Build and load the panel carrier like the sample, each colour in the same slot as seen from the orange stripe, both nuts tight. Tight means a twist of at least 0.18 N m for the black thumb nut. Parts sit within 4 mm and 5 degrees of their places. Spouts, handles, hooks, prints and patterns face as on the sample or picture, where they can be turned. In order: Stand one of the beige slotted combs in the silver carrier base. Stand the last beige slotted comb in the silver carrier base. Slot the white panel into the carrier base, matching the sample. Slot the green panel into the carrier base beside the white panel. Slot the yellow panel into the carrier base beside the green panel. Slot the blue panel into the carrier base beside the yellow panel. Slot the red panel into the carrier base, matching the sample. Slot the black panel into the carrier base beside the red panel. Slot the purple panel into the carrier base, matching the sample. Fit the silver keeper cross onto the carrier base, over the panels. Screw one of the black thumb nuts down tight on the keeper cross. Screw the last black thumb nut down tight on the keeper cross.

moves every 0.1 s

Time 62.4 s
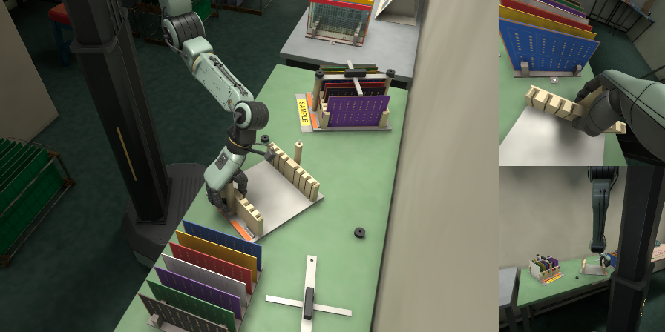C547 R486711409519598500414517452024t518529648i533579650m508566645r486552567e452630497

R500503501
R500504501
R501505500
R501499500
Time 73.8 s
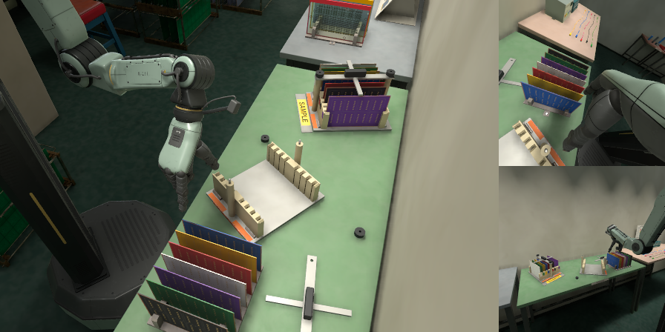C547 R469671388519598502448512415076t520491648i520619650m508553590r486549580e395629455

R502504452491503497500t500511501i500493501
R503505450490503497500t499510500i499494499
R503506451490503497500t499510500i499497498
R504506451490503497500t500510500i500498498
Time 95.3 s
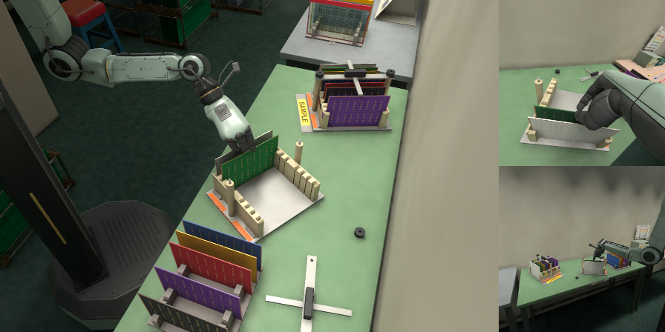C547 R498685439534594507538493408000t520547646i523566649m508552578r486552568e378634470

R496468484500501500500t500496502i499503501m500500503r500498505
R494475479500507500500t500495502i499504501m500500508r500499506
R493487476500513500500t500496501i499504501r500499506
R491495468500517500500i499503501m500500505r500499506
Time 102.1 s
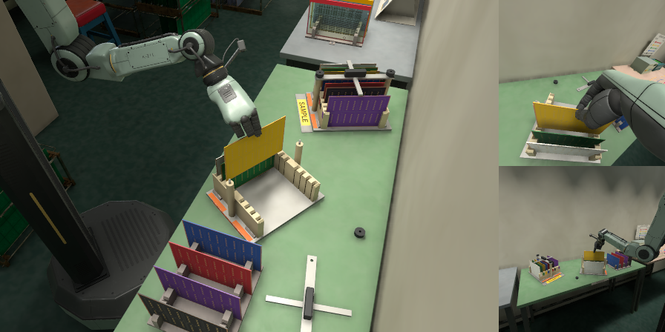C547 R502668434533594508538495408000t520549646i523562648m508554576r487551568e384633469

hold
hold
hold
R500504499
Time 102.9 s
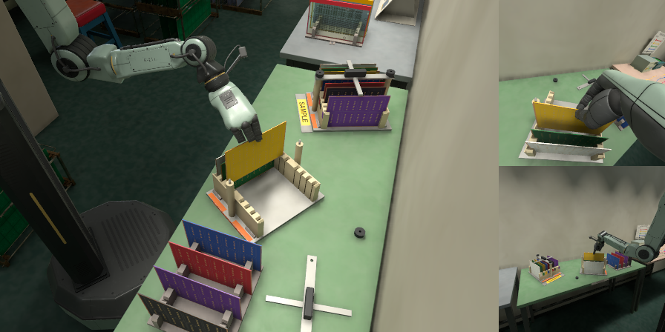C547 R503673434533594508537495407000t520549646i523562648m508554576r487551568e384633469

R499508500
R499504500
hold
hold
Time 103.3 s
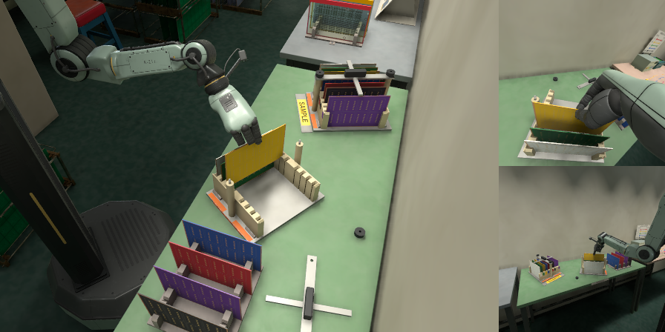C547 R502675434533594508537495407000t520549646i523562648m508554576r487551568e384633469

R499505500500500499500
R499512501499500498500
R498519501
R499522500
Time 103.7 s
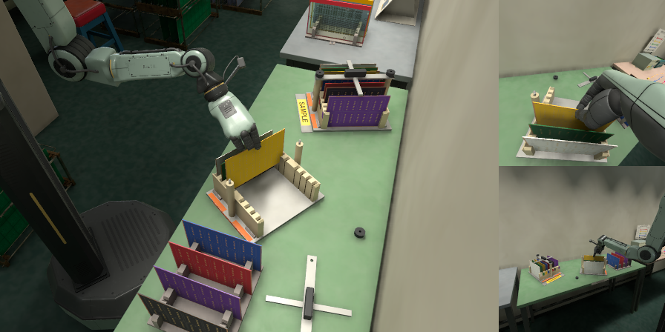C547 R502681434535593507537493408000t520549646i523562648m508554576r487551568e382634469

R500521500
R500518500t505525489i505476488
R500514500t502509497i502491497
R500509500t500499500i500501500
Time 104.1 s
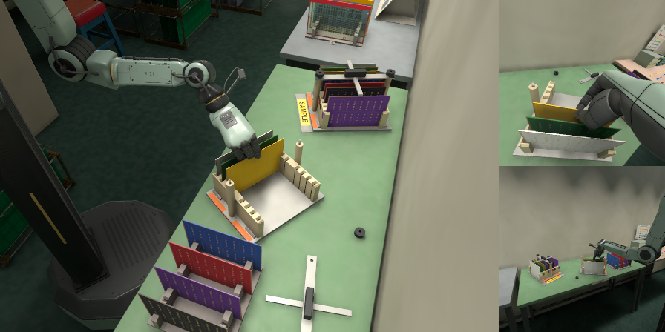C547 R502689434535593507537493407000t520548647i523563649m508554576r487551568e382634469

R499504500
hold
hold
hold
R500498500t501499499i500501499
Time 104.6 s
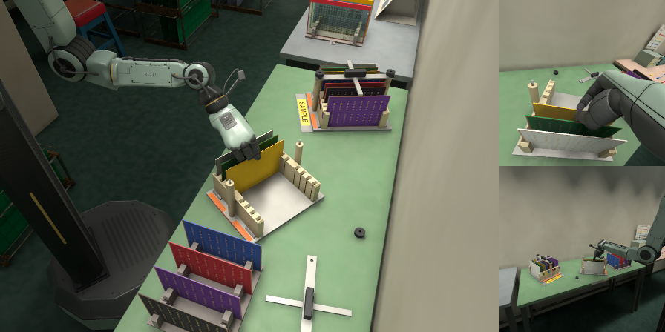C547 R502689434535593507537493407000t519546647i523565648m508554576r487551568e382634469

R500495500
R500489500
R499483498t500495502i499507502m500499514r500497512
R496478490500502500500t500499501i499502501m500499513r500497511
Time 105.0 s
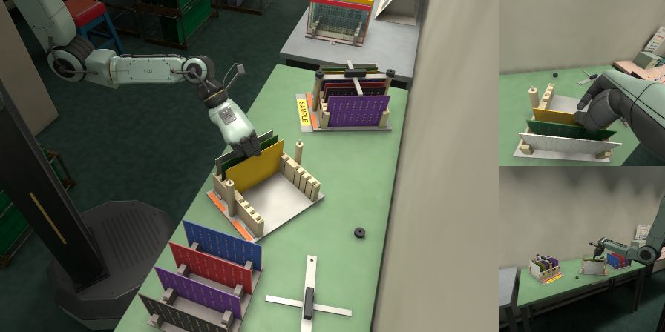C547 R502683433535593507537493407000t520543647i522569649m508552584r487549574e382634469

R494476482500505500500t500495502i499506502m500500510r500499509
R492484477500510500500t500500501i500501500
R491494473500516500500t500497501i500503501
R489500468500518500500
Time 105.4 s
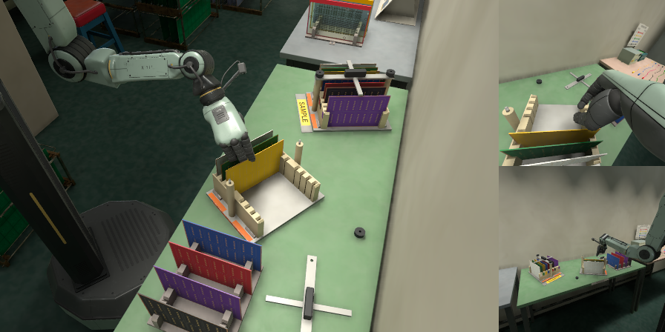C547 R498678422536593501519493402002t520541648i522572650m508552590r487549580e383634468

R487501463500519501500
R486502461501519501500
R487501461500519500500
R486501461500519501500
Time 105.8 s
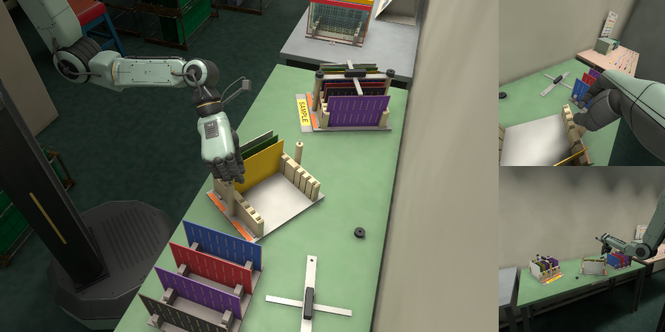C547 R492678404535593492490495401004t520540649i522573650m508553590r487549580e388632465

R487500460500518501500
R487501461499518501500
R487501461500519500500
R487501460500519500500
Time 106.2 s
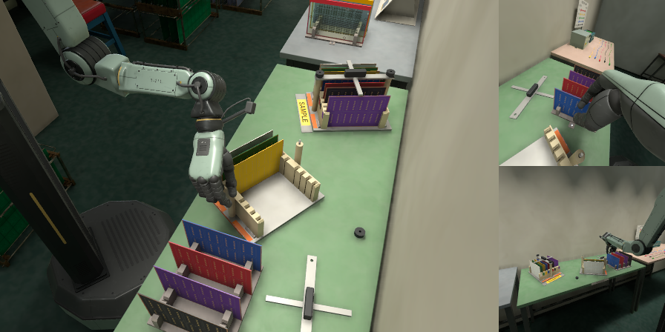C547 R486679386531594483463495407004t520540649i522573650m508553590r487549580e395630459

R487501462500518501500
R489502468500516501500
R492505476500514501500
R495511485499508501500
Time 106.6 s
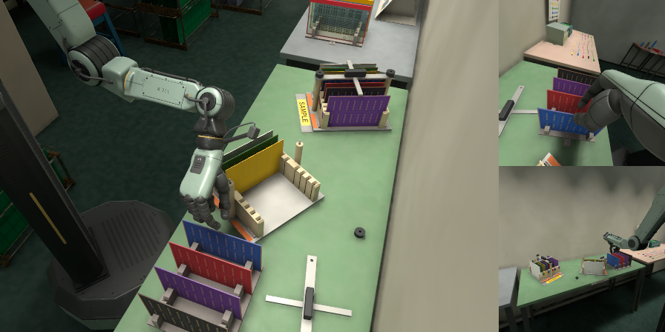C547 R481681372525594477443495418004t520540649i522573650m508553590r487549580e404625452

R497513492
R499509497500500500500
hold
hold
hold
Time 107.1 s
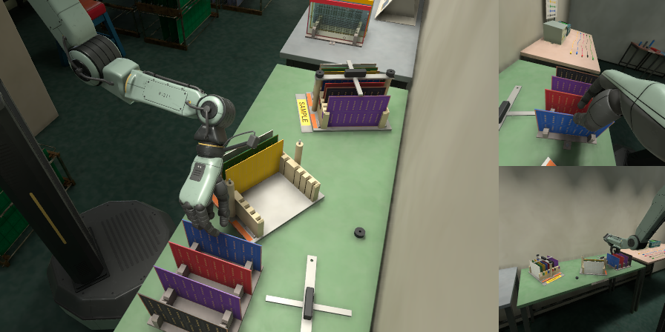C547 R481684371525594476442495418004t520540649i522573650m508553590r487549580e405625451

hold
R500507501
R499514501t500502500i500499500
R500515500t500503499i500498499
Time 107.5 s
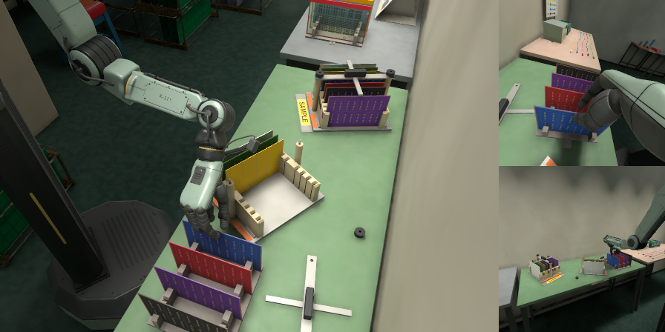C547 R481688371525594476442495418002t520541649i522572650m508552590r487549580e405624451

R500513500t501513496i502487496m500500497r500500498
R500508500t500501500i500498500m499500500r500499500
Rt501507498i501494498m500500499r500500499
Rt502517493i503485493m500500497r500500497
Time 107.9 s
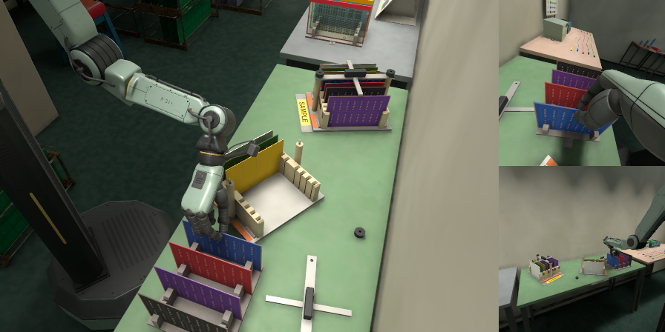C547 R481691371525594476442495418000t520547647i523564648m508553588r487548578e406624451

Rt502522491i503480491
Rt504531485i505472485m500500496r500500496
R499499500t505532484i506471484m500500496r500500497
Rt505532484m500500496r500500497
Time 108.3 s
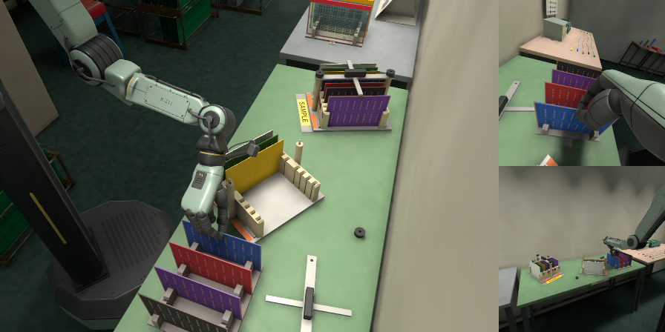C547 R481691371525594476442495418000t520549646i523563647m508553583r487549574e406624451

Ri506471484m500500496r500501497
Rm500500496r500501497
Rm500500497r500501497
R500498500m500501497r500501497
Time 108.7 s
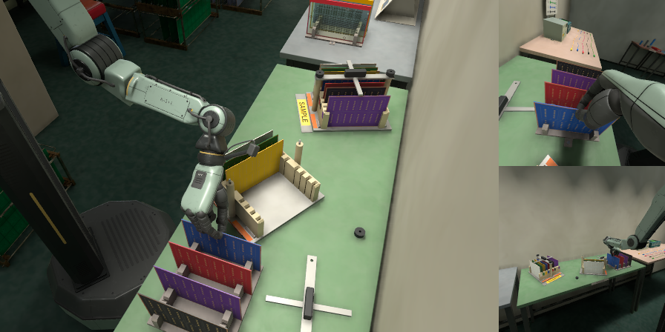C547 R481691371525594476442495418000t520549646i523563647m508553578r487550570e405624451

R500492500
R500483500
R500469500m500500499r500501499
R500457500
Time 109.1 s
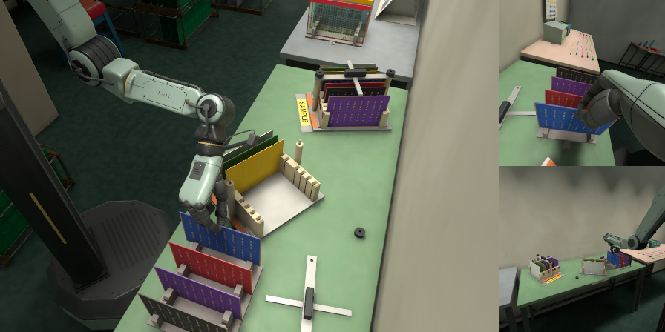C547 R481681371525594476442495418000t519549646i523563648m508554576r487551568e404625451

R500451500
R500449501
R501448501
R502449503
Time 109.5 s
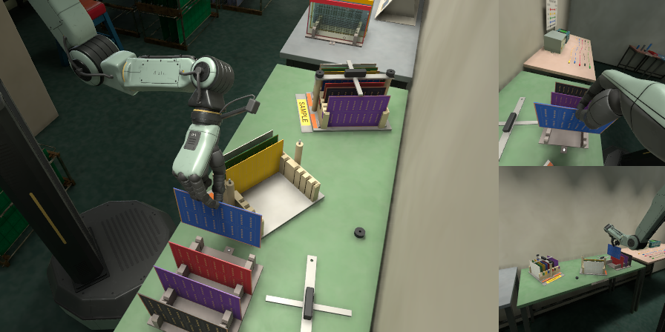C547 R481658372525594476442495418000t519549646i523563648m508554576r487551567e405625451

R504455510500496500500
R508462518500490500500
R511469526500486500500
R513473532500484500500
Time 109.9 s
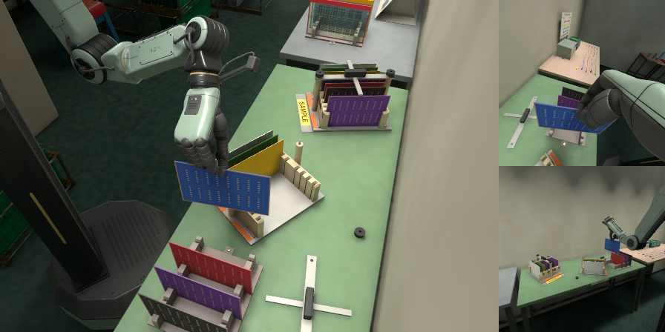C547 R485642381529594481456495410000t519549646i523563648m508554576r487551567e406625453

R514476533500482500500
R514478532500482500500
R514481530500482500500
R513484529500482500500
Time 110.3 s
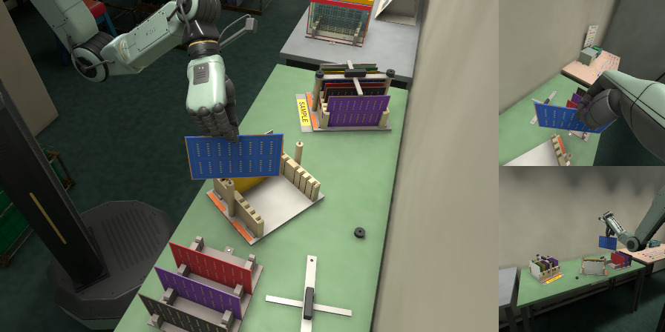C547 R491633396533594489483494402000t519549646i523563648m508554576r487551567e404626457

R512487527500482500500
R511489525500482500500
R510492524501482499500
R510496523501482499500t506532484
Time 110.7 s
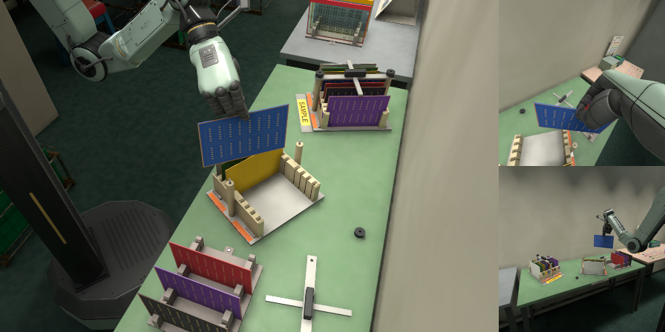C547 R496629407534594498511494401000t519549646i523563648m508554576r487551567e402627460

R509499520500482500500
R509501520500483500500
R510507522500485499500
R511514526501488499500
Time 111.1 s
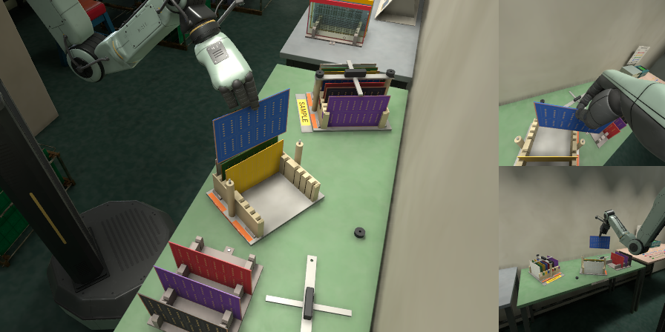C547 R501632418534594507535494406000t520550646i523563648m508554576r487551567e399629461

R512526527501493500500
R511537525
R508546520
R505548513
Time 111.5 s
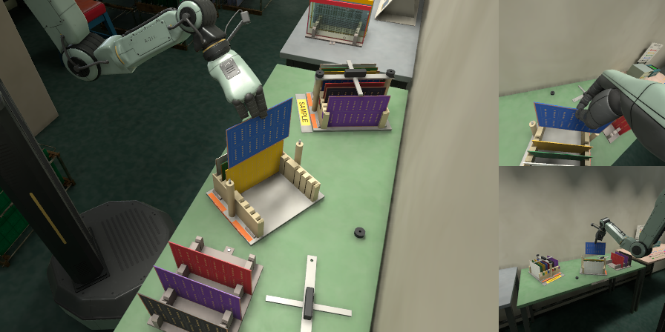C547 R505649428533594508539495408000t520550646i523563648m508554576r487551567e394631465

R503548507
R501544503
R500533502
R499521501
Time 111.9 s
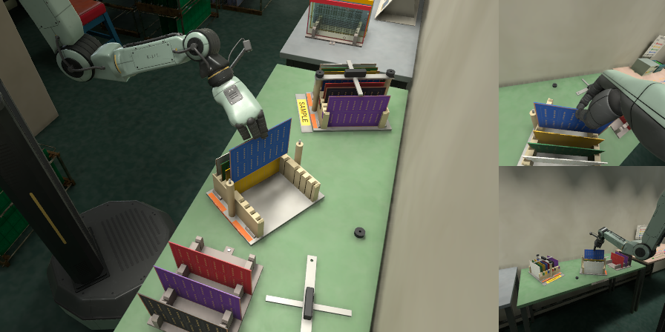C547 R506666429533594509539495408000t520550646i523563648m508554576r487551567e389632467

R499510500
hold
hold
hold
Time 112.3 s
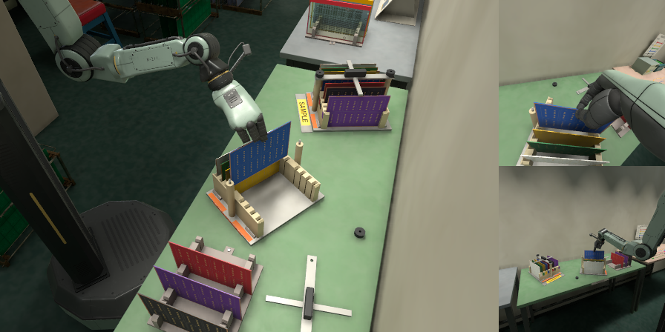C547 R506668429533594509538495408000t520550646i523563648m508554576r487551567e388632467

hold
R501504501
R501509502500501500500t507531484
R501511502
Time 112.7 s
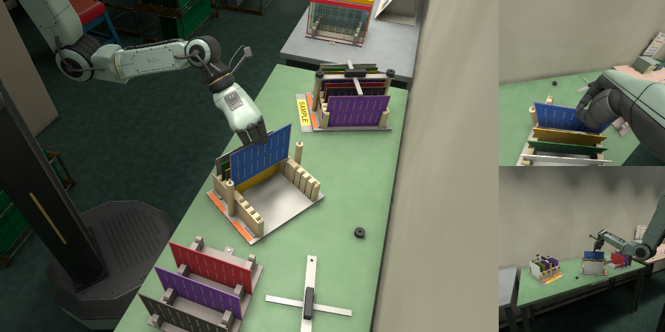C547 R506670430533594508538495407000t520550646i523563648m508554576r487551567e388632467

R501510501
R500510500
R499509500
R499505500
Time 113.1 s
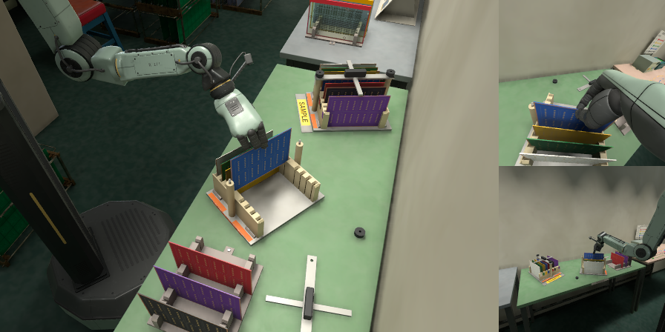C547 R506675430533594508538495407000t520550646i523563648m508554576r487551567e388633467

hold
R500499500
hold
R500500500
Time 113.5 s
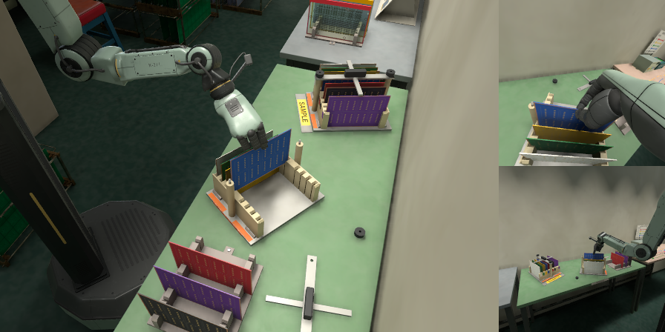C547 R506675430533594508538495407000t520550646i523563648m508554576r487551567e387633467

R500505500
R499511500499500500500
R499518500
R499523500
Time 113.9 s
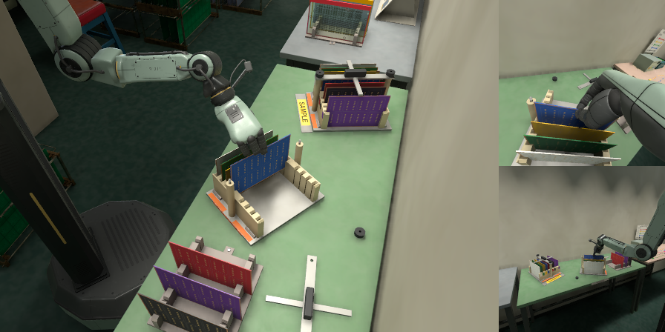C547 R506681430533594507538494408000t520550646i523563648m508554576r487551567e387633468

R500522500
R500519500t505524489i504477489
R500514500t502509497i501492497
R499509500t499500500i499500500
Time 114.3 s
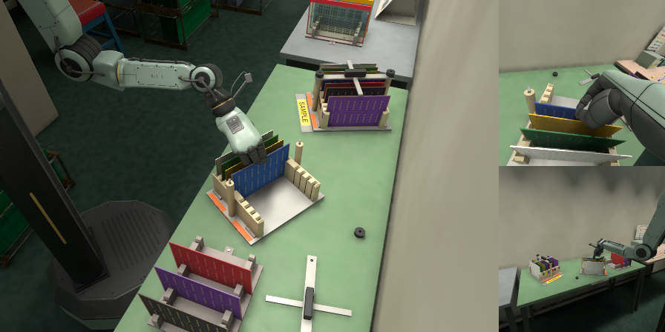C547 R506689430533594507538494408000t520549647i523564648m508554576r487551567e387633468

R500504500t500501500i500499500
hold
R499501500t501502499
Ri500498499
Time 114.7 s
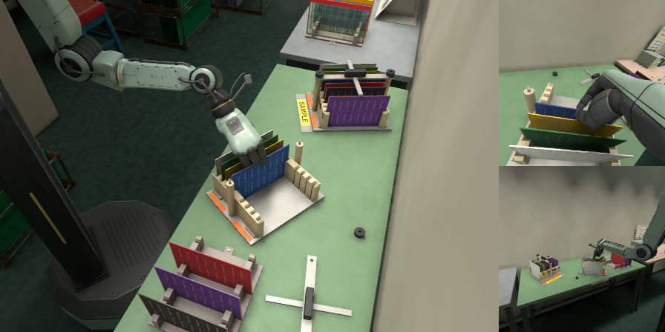C547 R506690430534594507538494408000t519547647i523565649m508554576r487551567e387633468

hold
Rt501503499
R500499500t501501499i500500499
R500498500
R500493500i500500499
R500485500i500499499
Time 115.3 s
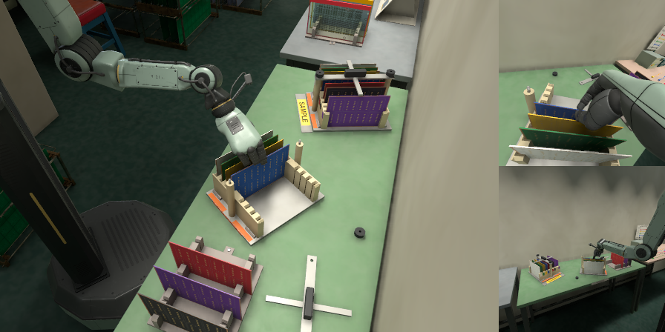C547 R506689430533594507538494408000t520547646i522566648m508554576r487551567e387633468

R498479495500501500500
R494475486500503500500t500497502i499505502m500499513r500497512
R489479476500507500500t500501501i500501501m500499510r500497509
R486490469500513500500t500494502i499507502m500500510r500499509
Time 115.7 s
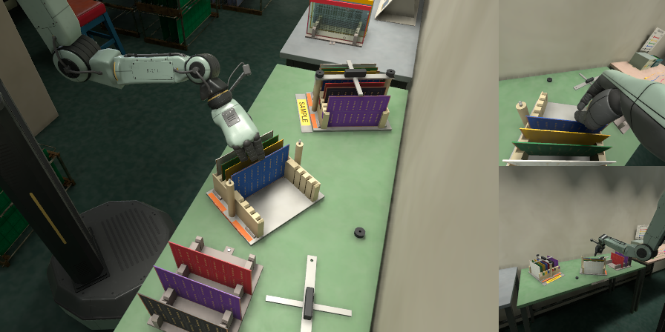C547 R503679424534594506532494406000t520546647i522568649m508552586r487548576e386633467

R484498463500517500500t499494501i499504501m500500503
R482500457500519500500i499504501m500500502
R481500454500519500500m500500501r500500501
R480500454499519500500
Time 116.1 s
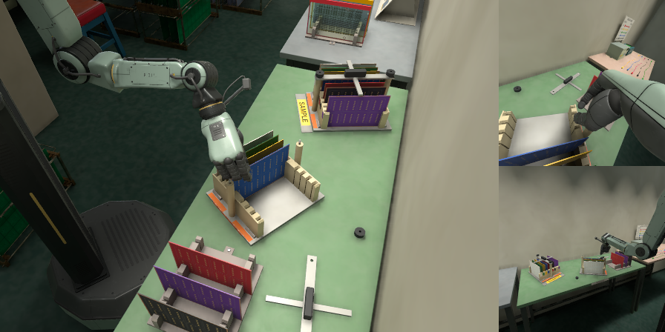C547 R496678405535594497505495400003t519541648i521572650m508552589r487549580e388632464

R480501454499519500500
R480501453500519500500
R481500453500519500500
R480501453499519500500
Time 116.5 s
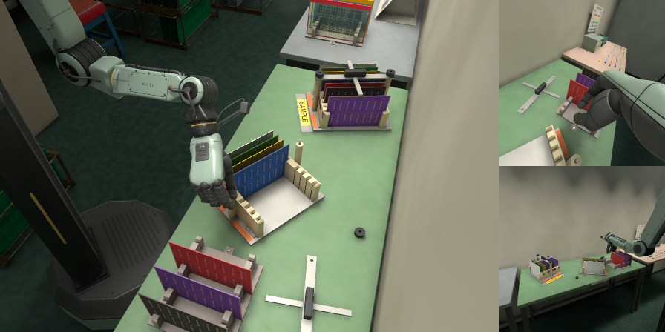C547 R487679384533594487477495403003t519540648i521572650m508553589r487549580e393630458

R481501454499519500500
R481500454500519500500
R482501458500517500500
R485503465500515501500
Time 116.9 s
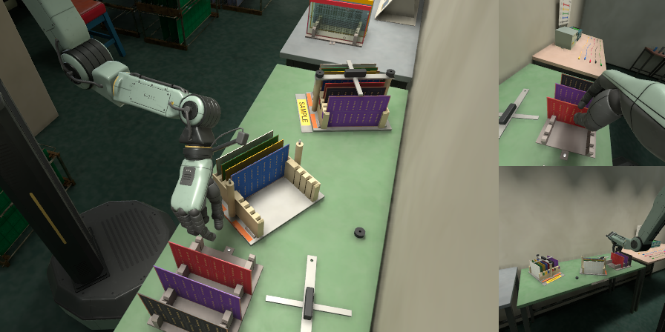C547 R478679363529593479451496413003t519540648i521572650m508553589r487549580e400626449

R490507476500511501500
R495512487
R497513495499501500500
R499506499
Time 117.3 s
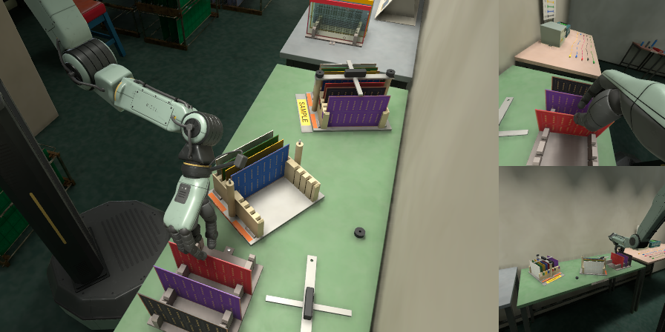C547 R475684355526594476442495418003t519540648i521572650m508553589r487549580e404623445

hold
hold
hold
R501507500
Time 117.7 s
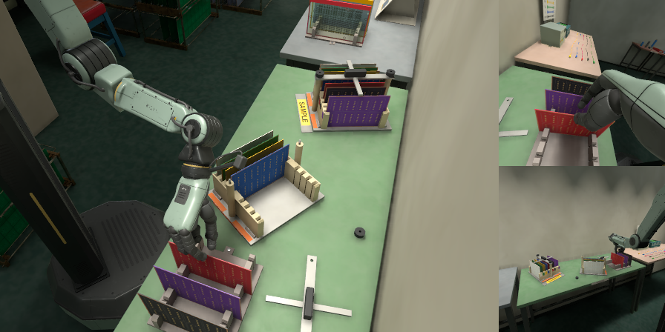C547 R475685355526593476442495418003t519540648i521572650m508553589r487549580e404624445

R500514500t500501500
R500515501t501500500i500501500
R500512500t501509498i501492498m500500499r500500498
R499507500t500500501i500500501m499500500r500499500
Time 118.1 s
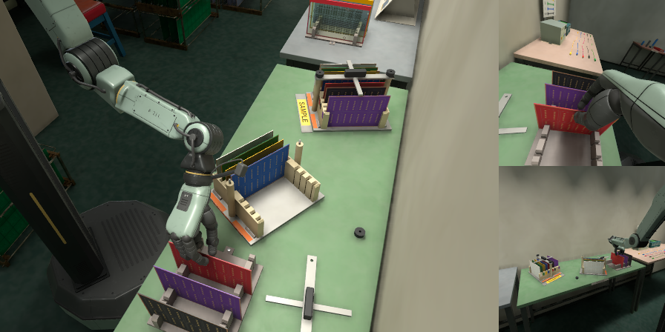C547 R475691355526593476442495418000t520545647i522569649m508553589r487549579e405623444

Rt500499501i500500501m500500501r500500501
R500500501t501512496i502489496m500500498r500500499
Rt503523491i504478491m500500496r500500496
Rt499497501i499503501m500500501r500500501
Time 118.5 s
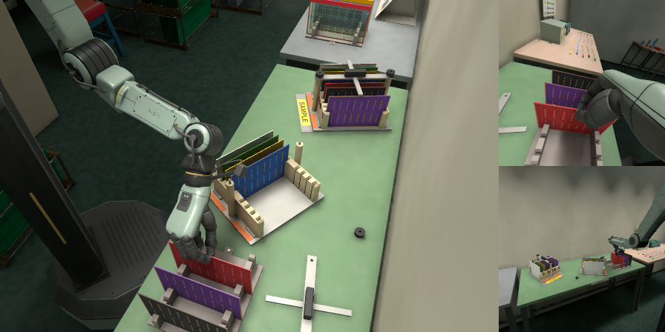C547 R475691356526593476442495418000t520548647i523564648m508553587r487548577e405623444

Rt500505499i500497499m500500501r500500501
Rt502520492i503482492m500500498r500501498
Rt505535482i506468482r500500496
Ri506470483m500500496
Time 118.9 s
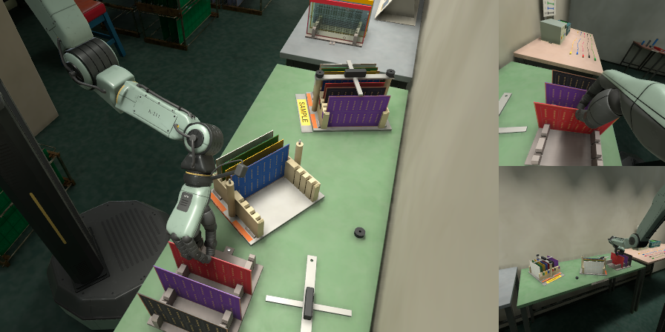C547 R475691356526593476442495418000t519550647i523563648m508553586r487549576e405623444

Rt505533483i506470483m500500496r500500497
Rm500500496r500500497
Ri506469483m500500496r500500497
Rm500500496r500501497
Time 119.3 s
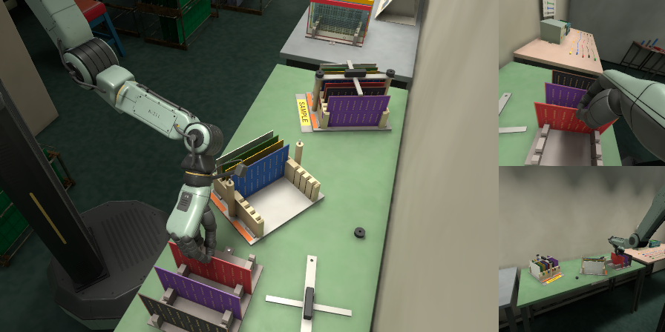C547 R475691356526593476442495418000t519550647i523563648m508553580r487549572e405623444

hold
R500498499t506533483m500500497r500501497
R500491500
R500481500m500501498r500501498
